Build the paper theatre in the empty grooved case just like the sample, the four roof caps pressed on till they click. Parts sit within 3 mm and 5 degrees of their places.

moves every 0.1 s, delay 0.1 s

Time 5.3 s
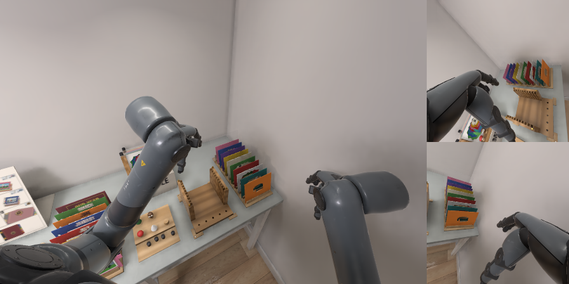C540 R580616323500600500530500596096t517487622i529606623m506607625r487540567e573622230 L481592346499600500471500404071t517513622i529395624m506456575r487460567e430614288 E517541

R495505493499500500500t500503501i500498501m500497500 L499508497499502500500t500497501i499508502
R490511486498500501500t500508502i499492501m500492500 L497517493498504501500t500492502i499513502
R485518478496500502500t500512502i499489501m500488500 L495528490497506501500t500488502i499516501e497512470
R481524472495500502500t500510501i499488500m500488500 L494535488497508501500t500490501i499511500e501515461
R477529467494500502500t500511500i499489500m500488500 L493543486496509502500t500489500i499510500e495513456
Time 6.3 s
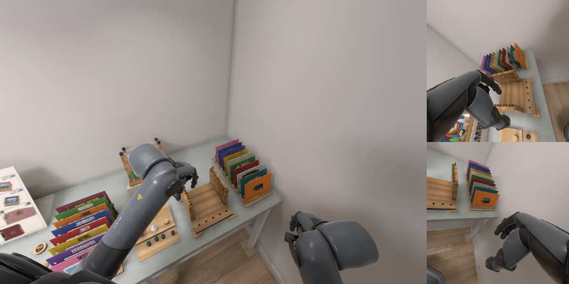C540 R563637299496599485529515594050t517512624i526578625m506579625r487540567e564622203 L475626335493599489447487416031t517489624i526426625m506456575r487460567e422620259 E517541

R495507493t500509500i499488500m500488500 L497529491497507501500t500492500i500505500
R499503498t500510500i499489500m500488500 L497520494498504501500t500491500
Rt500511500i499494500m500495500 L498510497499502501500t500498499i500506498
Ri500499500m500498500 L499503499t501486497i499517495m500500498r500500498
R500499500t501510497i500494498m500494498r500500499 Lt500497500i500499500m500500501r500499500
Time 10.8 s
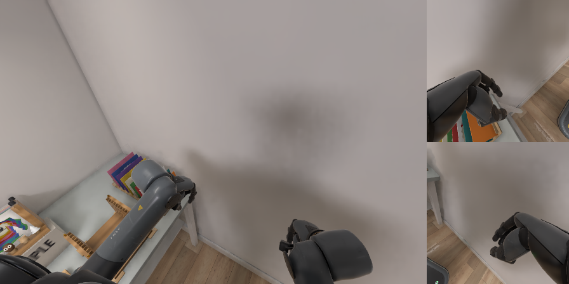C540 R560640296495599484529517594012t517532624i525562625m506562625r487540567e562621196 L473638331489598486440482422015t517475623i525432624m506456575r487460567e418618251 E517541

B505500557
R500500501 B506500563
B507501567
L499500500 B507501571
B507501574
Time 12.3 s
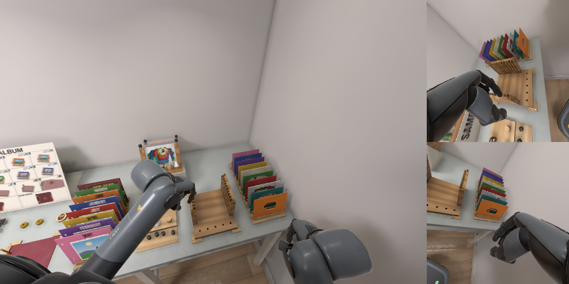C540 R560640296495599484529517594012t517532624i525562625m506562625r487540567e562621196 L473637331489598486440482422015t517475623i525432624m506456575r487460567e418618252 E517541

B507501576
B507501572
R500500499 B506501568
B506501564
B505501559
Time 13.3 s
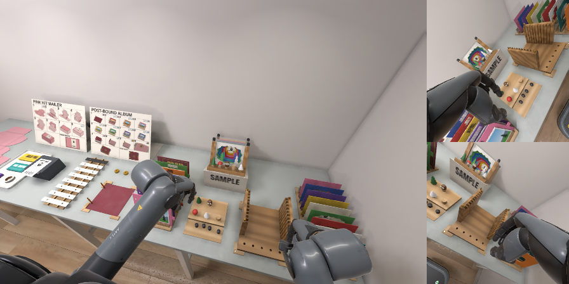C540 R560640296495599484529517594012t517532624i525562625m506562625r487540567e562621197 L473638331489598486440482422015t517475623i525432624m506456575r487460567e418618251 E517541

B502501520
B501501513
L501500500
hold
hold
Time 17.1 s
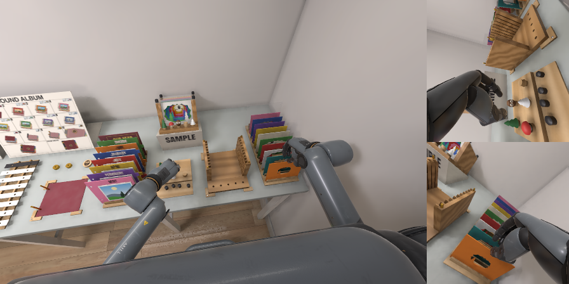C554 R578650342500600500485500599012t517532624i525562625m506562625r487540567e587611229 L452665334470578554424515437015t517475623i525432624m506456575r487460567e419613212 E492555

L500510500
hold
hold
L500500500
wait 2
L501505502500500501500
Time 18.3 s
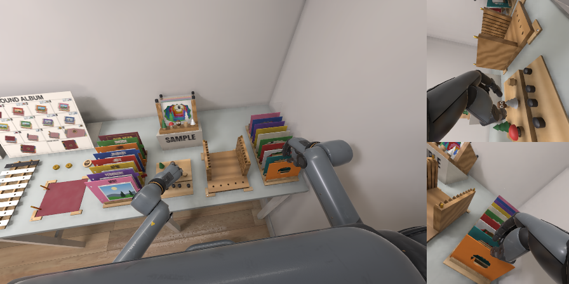C554 R578650342500600500485500599012t517532624i525562625m506562625r487540567e587611229 L453675335470576557422514439015t517475623i525432624m506456575r487460567e424615213 E492555

L500515500
L500513499
L500507500
L500502500
hold
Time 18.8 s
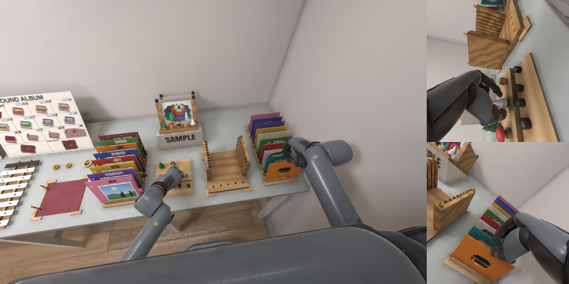C554 R578650342500600500485500599012t517532624i525562625m506562625r487540567e587611229 L452681335470576557422514439015t517475623i525432624m506456575r487460567e427617214 E492555

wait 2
Le492499503
Le485497506
Le482496507
Le482496507
Le482496508
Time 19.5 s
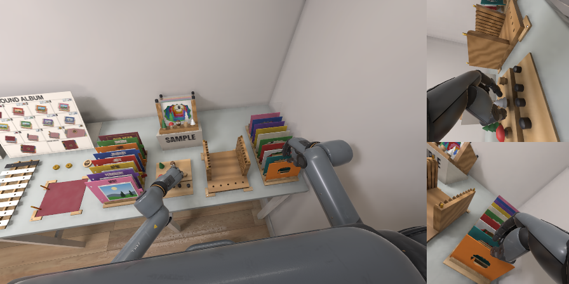C554 R578650342500600500485500599012t517532624i525562625m506562625r487540567e587611230 L452681335469576557422514439015t517475623i525432624m506456575r487460567e422616216 E492555

Le481495509
Le481493511
Le479492513
L500501500e478491515
Le475489518
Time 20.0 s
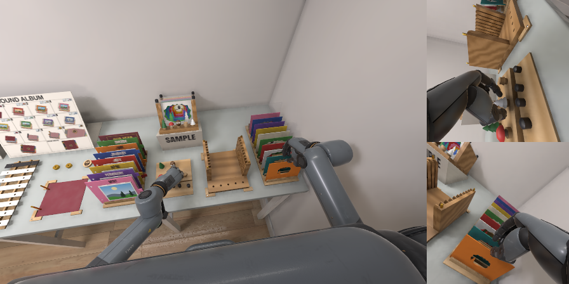C554 R578650342500600500485500599012t517532624i525562625m506562625r487540567e587611230 L452681335469576557422514439015t517475623i525432624m506456575r487460567e412613221 E492555

Le475487521
Le474485525
Le475483528
Le477481530
L500500500e480480532
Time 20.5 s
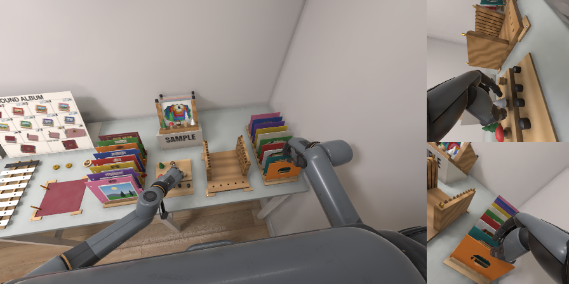C554 R578650342500600500485500599012t517532624i525562625m506562625r487540567e587611230 L453681335469576557422514439015t517475623i525432624m506456575r487460567e399605234 E492555

Lt500495500i500502500e485482529
L500501500t500494500i499503500
L500501499
Lt500496500i499503500
Lt501501500i500503500
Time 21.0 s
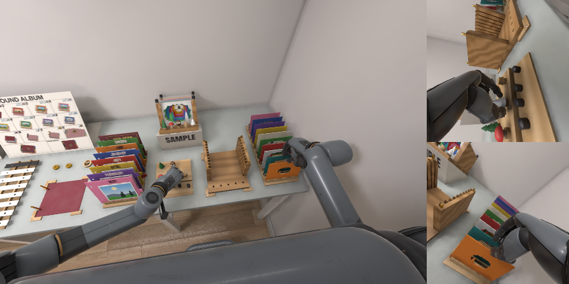C554 R578650342500600500485500599012t517532624i525562625m506562625r487540567e587611229 L452682335470576557422515439009t516470624i525434624m506456575r487460567e393599244 E492555

Li500503500
L500499501t500498500i500501500
L500492500t501493499i500504499m500500499r500500499
L503486498t501488497i500508497m500500497r500500497
L511482494t501488497i499510497
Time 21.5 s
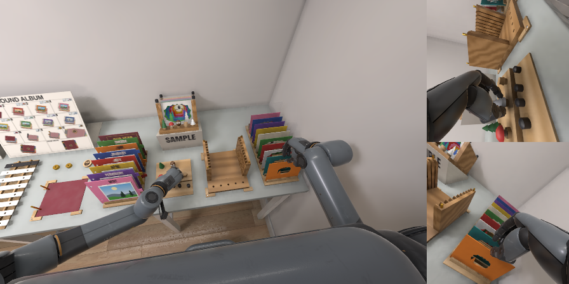C554 R578650342500600500485500599012t517532624i525562625m506562625r487540567e587611229 L452680335470576557422515439007t517470624i525437625m506456575r487460566e392598244 E492555

L522482488500499500500t501489497i499511497m500500497r500500497e499498502
L535484482m500500497r500500497e505505502
L544486479500499500500m500500497r500500497e513513500
L548488478500498500500t503489497m500500497r500500497e519519500
L549491480
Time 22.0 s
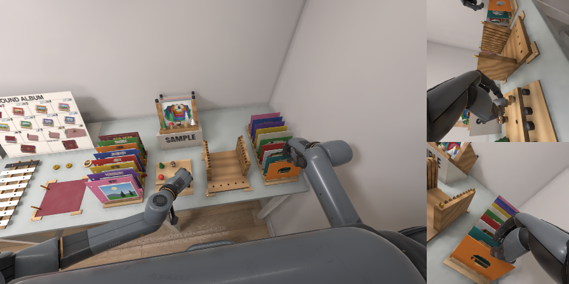C554 R578650342500600500485500599012t517532624i525562625m506562625r487540567e587611229 L467672328469576557423515438004t515468623i525438625m506456570r487460562e394600244 E492555

L551494483500499500500m500500497r500499497
L553496488500499500500
L553499494500498501500e542523509
L554502499m500500497r500499498e546520512
L555504504500499500500e549517513
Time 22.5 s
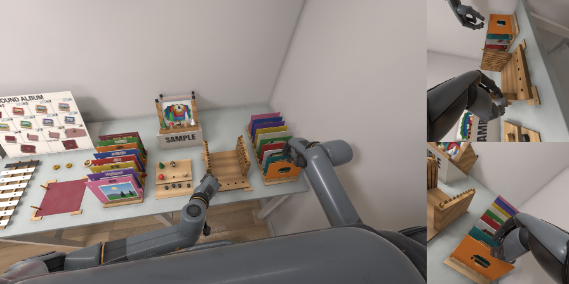C554 R578650342500600500485500599012t517532624i525562625m506562625r487540567e587611230 L494669320467576556425514436004t516468623i525438625m506456566r487459558e411612246 E492555

L553506507500499499500e550513514
L553507510500499499500e549506520
L550507513e550501521
L546507514e547498517
L537508512500500500500t504489497i499510496m500499500r500499500e541497512
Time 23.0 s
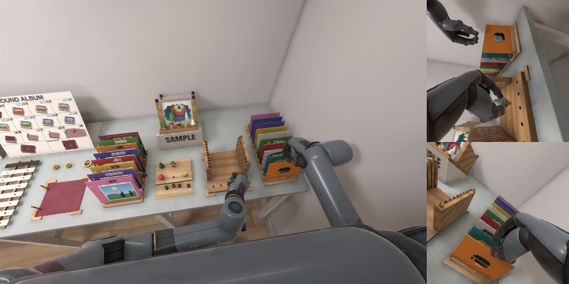C554 R578650342500600500485500599012t517532624i525562625m506562625r487540567e587611230 L523672325466576555426515434004t516468623i525438625m506456564r487458556e439618255 E492555

L524511508e528496509
L511512503499500499500e513496509
L502508501e503497509
L499503500500500499500e499498507
L499501500
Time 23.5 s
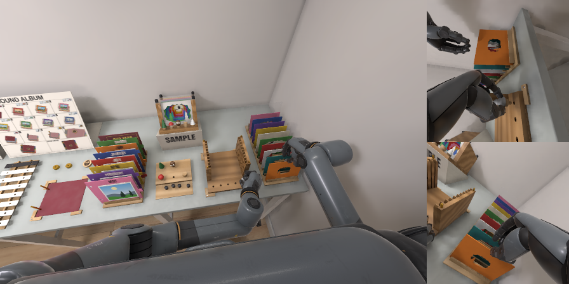C554 R578650342500600500485500599012t517532624i525562625m506562625r487540567e587611230 L534677329466576555427514434005t517468623i525438624m506455564r486457556e452616260 E492555

hold
hold
hold
hold
L499500501499500498500
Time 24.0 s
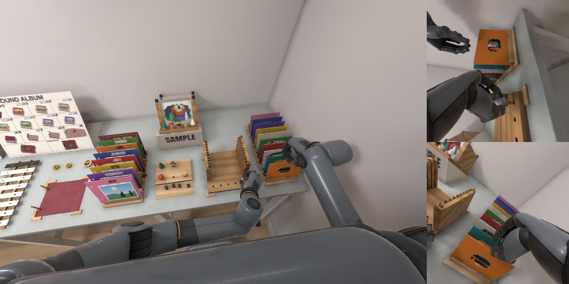C554 R578650342500600500485500599012t517532624i525562625m506562625r487540567e587611230 L534677329466576555427515434005t517468623i525438624m506455564r486457556e451615261 E492555

L499501501499500496500
L500502501
L500503500500500498500
L500505500
L499507500
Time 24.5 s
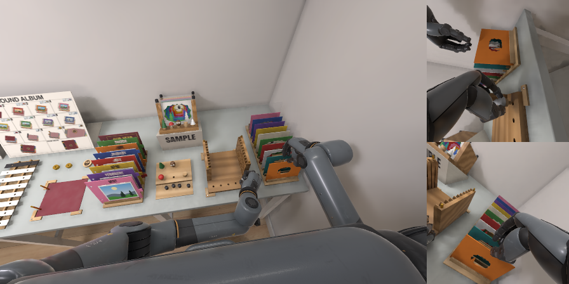C554 R578650342500600500485500599012t517532624i525562625m506562625r487540567e587611229 L534678329469578554427517434005t517468623i525438624m506455564r486457556e450615261 E492555

L500508500e502498504
L500508500e502497506
hold
L500501500
hold
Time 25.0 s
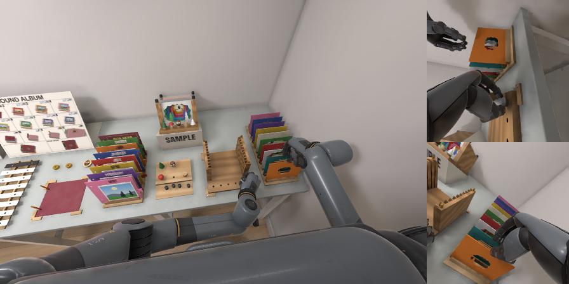C554 R578650342500600500485500599012t517532624i525562625m506562625r487540567e587611229 L534682329469578554427518434005t517468623i525438624m506455564r486457556e451615263 E492555

hold
Lt502494499i500505499
Lt499500500i500501500
L500499500t500501500i500499500
Lt500502500i500499500
Lt501502500i500498500
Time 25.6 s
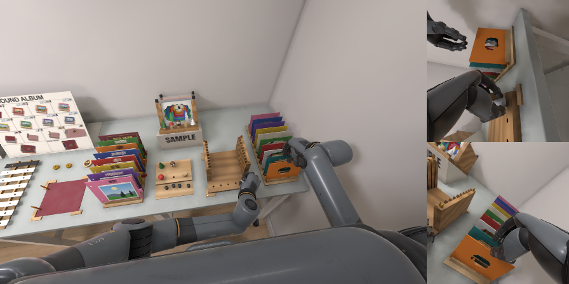C554 R578650342500600500485500599012t517532624i525562625m506562625r487540567e587611230 L534682329469578554427518434007t516469624i525437625m506455564r486457556e451615263 E492555

L500499500t500503500i500497500
L500491500t500502500
L499482500t500503500m500501505r500502504
L492474500m500502507r500501505
L484470500500499501500m500502508r500501505
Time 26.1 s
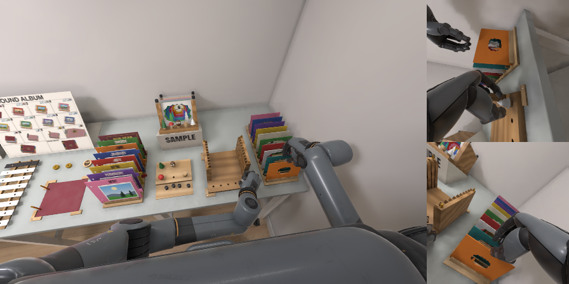C554 R578650342500600500485500599012t517532624i525562625m506562625r487540567e587611229 L534678329470578554427518434012t516473624i525433624m506455564r486457557e449615263 E492555

L473466500500497501500m500500506r500501506
L464464501500497501500m500499504e464499499
L458465503500497501500m500499503r500501504e460496499
L455469504501496501500e461494496
L452473505501496501500e461493493
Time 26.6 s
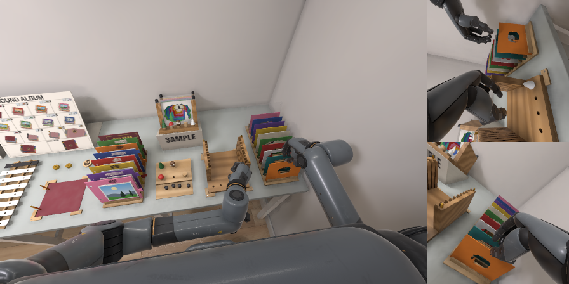C554 R578650342500600500485500599012t517532624i525562625m506562625r487540567e587611230 L519660329467578553430517431013t516474624i525433625m506456574r487460565e432614262 E492555

L451478506500496501500e461491492
L449483507500495501500e462488492
L448488508501495501500
L446493510500496501500
L447498511500496501500
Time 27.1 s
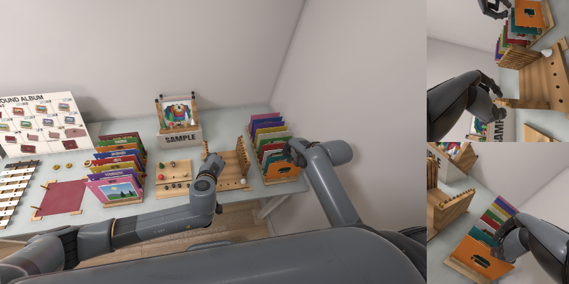C554 R578650342500600500485500599012t517532624i525562625m506562625r487540567e587611230 L492649332463578551435517426013t516474624i525433625m506456575r487460566e411609257 E492555

L448503511500496501500e469481489
L448507512500496501500e471480490
L448512514501495501500e476482490
L450517513501495501500
L452521514500495501500
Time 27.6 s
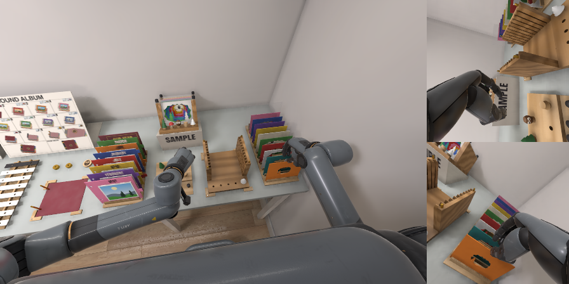C554 R578650342500600500485500599012t517532624i525562625m506562625r487540567e587611230 L463651339458577548440516421013t516474624i525433625m506456575r487460566e394599251 E492555

L455524515500495501500
L458528515500495501500
L464530514500496501500e500500500
L476529510500497500500e504503502
L489526506e508507502
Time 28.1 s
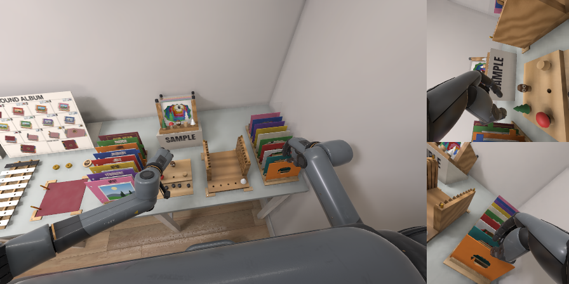C554 R578650342500600500485500599012t517532624i525562625m506562625r487540567e587611230 L440664346452576544447515417013t516474624i525433625m506456575r487460566e391596247 E492555

L497525501e510510501
L499523500e509510501
L501520500e509508502
L500516500
L500510500
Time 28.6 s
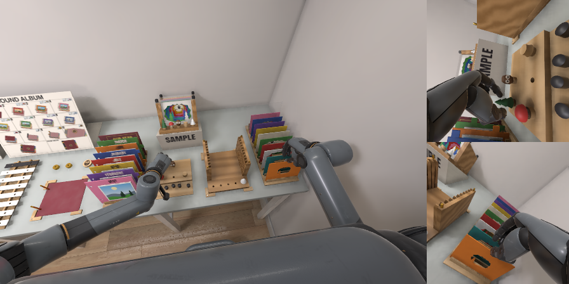C554 R578650342500600500485500599012t517532624i525562625m506562625r487540567e587611230 L437678348452576543448515416013t516474624i525433625m506456575r487460566e395600248 E492555

hold
hold
hold
hold
L500501501t500494500i499503501
L500502501
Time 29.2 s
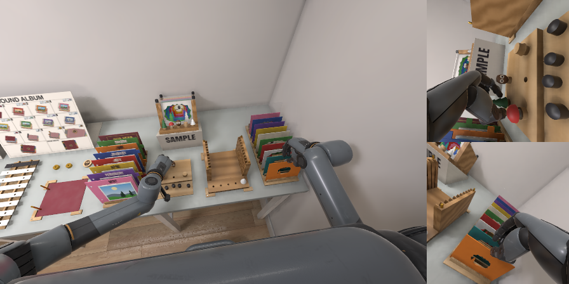C554 R578650342500600500485500599012t517532624i525562625m506562625r487540567e587611230 L437680348452576543448515416013t516474624i525433625m506456575r487460566e397601249 E492555

L501501501i499504500
Lt500495500i499507500
L500500500t501500500i499507500
L500499500t501497499i500503499
L499494500t501493498i499506497m500500499r500500499
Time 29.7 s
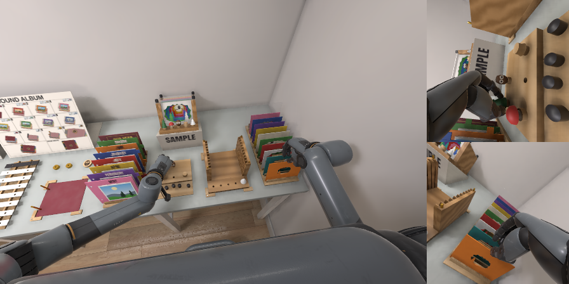C554 R578650342500600500485500599012t517532624i525562625m506562625r487540567e587611230 L437681348452576544448515416006t516470624i525439626m506456575r487460566e397602249 E492555

L500488499t501488496i499508496m500500497r500500497
L508484493501499500500t501487496i499510496
L517483486i499511497m500500497r500500497
L527485477t503488497i499512496m500500497r500500497
L536487471m500500497e505507492
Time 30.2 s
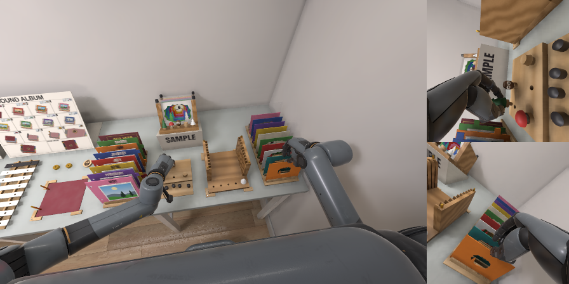C554 R578650342500600500485500599012t517532624i525562625m506562625r487540567e587611229 L442674344452576544449516416003t515467623i525439625m506456571r487460563e395601247 E492555

L541490470500499500500m500500497r500500497e511511494
L544491471499498501500m500500497r500500497
L545493473
L547495474500499500500t504488497m500500497r500499498
L548497479500499500500
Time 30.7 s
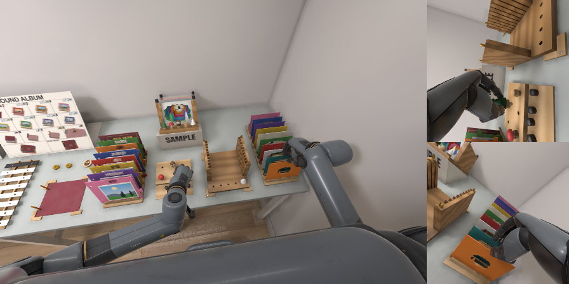C554 R578650342500600500485500599012t517532624i525562625m506562625r487540567e587611229 L465669328451576542450515415003t515467623i525439625m506456567r487460559e402607242 E492555

L550499482500498500500e535519503
L552502488500498500500m500499498r500499499e540518508
L551507494500498500500e544516509
L546511501e543512510
L538514507499499500500e539507512
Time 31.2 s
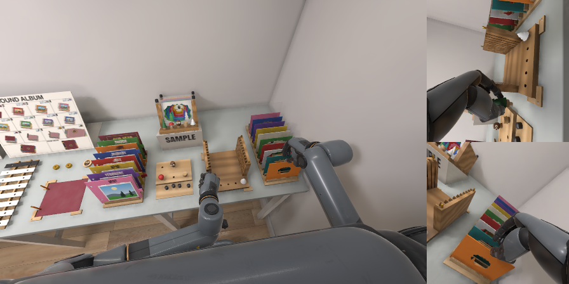C554 R578650342500600500485500599012t517532624i525562625m506562625r487540567e587611229 L491670322449576541453516413004t515467623i525439625m506455564r487458557e422617244 E492555

L523516507
L509516504500499499500
L501510501
L500503500
hold
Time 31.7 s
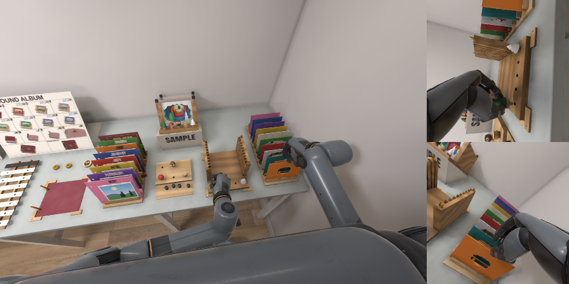C554 R578650342500600500485500599012t517532624i525562625m506562625r487540567e587611229 L500677324449576540455515412004t515467623i525439625m506455564r487458557e435619248 E492555

L500501500
hold
hold
hold
L499500499502500498500
L498500498504500497500
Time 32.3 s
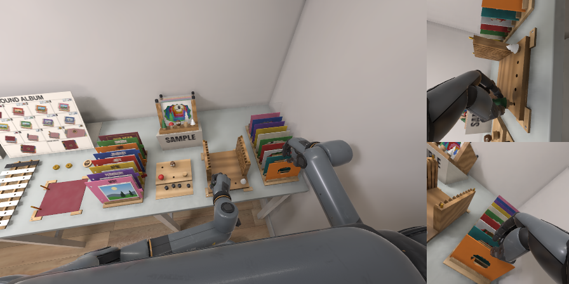C554 R578650342500600500485500599012t517532624i525562625m506562625r487540567e587611229 L500677324449576540455515412004t515467623i525439625m506455564r487458557e435619248 E492555

L498501498505500497500
L499502498504500497500
L500504499
L500506500
L500508500
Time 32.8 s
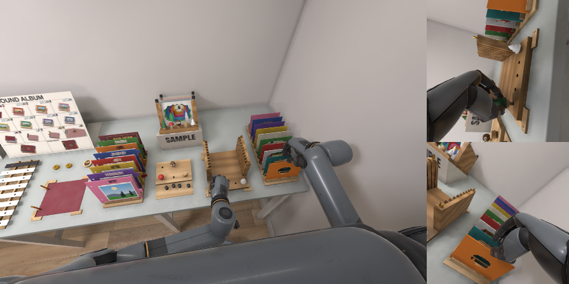C554 R578650342500600500485500599012t517532624i525562625m506562625r487540567e587611230 L500678323453576545456523413004t515467623i525439625m506455564r487458557e433619247 E492555

L500509500
L500505500
hold
Lt505488497r500499499
hold
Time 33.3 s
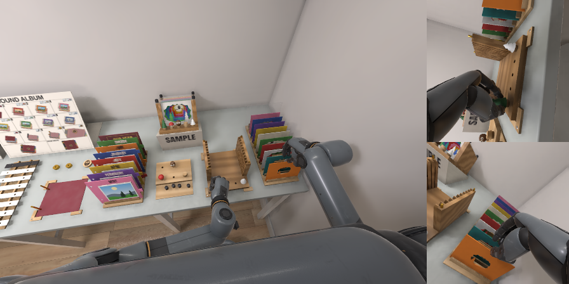C554 R578650342500600500485500599012t517532624i525562625m506562625r487540567e587611230 L500681323453576545455523414004t515467623i525439625m506455564r487458557e434619247 E492555

Lt503491497i499509497
Lt501497499i500503499r500501501
L500500500t499500500i500499500r500501501
Lt499501500i500499500
Lt500502500i500498500
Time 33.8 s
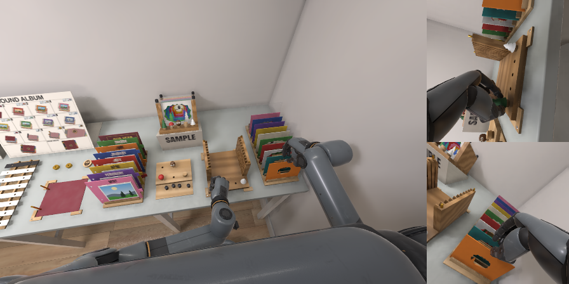C554 R578650342500600500485500599012t517532624i525562625m506562625r487540567e587611229 L499681323453576545455523414005t515468624i525438625m506455564r487458557e434619247 E492555

Lt500502500i500498500
L500498500t501506500i501495500m500500502r500500501
L500491500t501507500i500494500m500501505r500501505
L499483500m500500506r500502506
L498476499t501503500m500500506r500502506
